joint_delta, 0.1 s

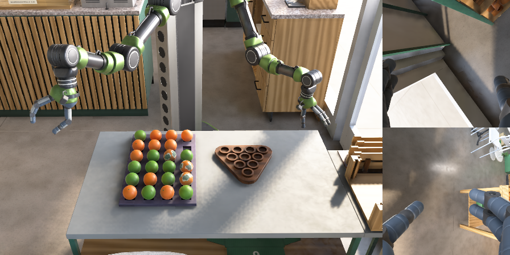R joints 64 65 56 9 -107 45, 404 -942 1067, 0 -73 -68, -37 -64 68, 61, tips 0 -40 145, 12 39 146, -12 39 146. L joints 0 25 71 0 -102 0, 687 221 704, 56 0 -83, -83 0 -56, 126, tips 0 75 145, 12 -74 147, -12 -74 147. Torso joints 510. Camera 1500 -1181 1781, -64 50 -59, 62 79 -1

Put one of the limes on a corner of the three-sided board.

R482458544555510652501t500500500i500500500m500500500
